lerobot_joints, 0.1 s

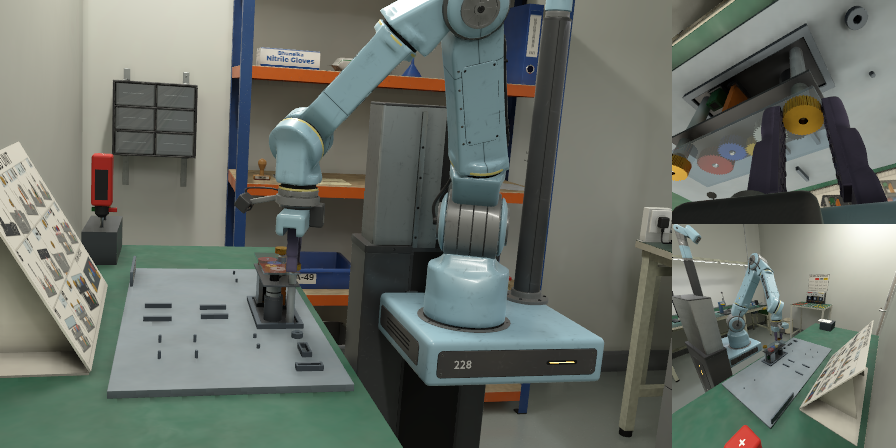R joints 24 25 -68 135 25 48 155, 119 -328 114, 0 0 -100, 95 -30 0, 24. Torso joints 498. Base. Camera 1244 -527 383, -96 23 -18, 22 97 6
{"j1.pos": 24.3, "j2.pos": 25.4, "j3.pos": -67.8, "j4.pos": 134.8, "j5.pos": 24.6, "j6.pos": 47.8, "j7.pos": 155.2, "grip.pos": 33, "t1.pos": 497.8, "forward.pos": 0.0, "left.pos": 0.0, "turn_left.pos": 0.0}

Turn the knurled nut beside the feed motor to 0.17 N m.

{"j1.pos": 24.1, "j2.pos": 25.6, "j3.pos": -68.1, "j4.pos": 134.7, "j5.pos": 24.6, "j6.pos": 48.2, "j7.pos": 154.6, "grip.pos": 25, "t1.pos": 497.7, "forward.pos": -0.2, "left.pos": -0.1, "turn_left.pos": 0.0}
